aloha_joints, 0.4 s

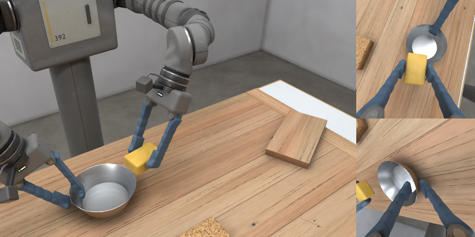R joints 80 57 -80 89 -100 83 -157, 602 -268 73, 15 46 -87, -27 -83 -48, 22. L joints 82 5 -68 59 -119 95 -65, 647 -106 131, 3 -50 -87, -100 -6 0, 49. Camera 1124 -401 609, -64 52 -57, 63 77 0
[1.431, 0.095, -1.183, 1.030, -2.085, 1.659, -1.133, 0.39, 1.404, 0.990, -1.397, 1.551, -1.740, 1.449, -2.743, 0.17]

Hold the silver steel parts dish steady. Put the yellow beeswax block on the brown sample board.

[1.395, 0.347, -1.145, 1.209, -2.132, 1.643, -0.934, 0.32, 1.404, 0.989, -1.397, 1.551, -1.740, 1.449, -2.742, 0.18]
